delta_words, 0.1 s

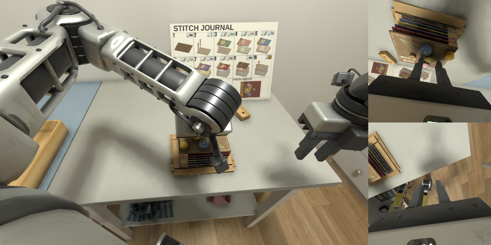R 271 292 190, 0 100 0, 99 0 -10, 31. L 34 329 279, -4 87 50, -100 0 -7, 31. Base. Head 25 46. Camera 439, 0 72 70, 100 0 0

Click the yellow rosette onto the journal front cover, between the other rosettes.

R right 0 L left 6 up 31 near 5 tipnear 2 B500500500
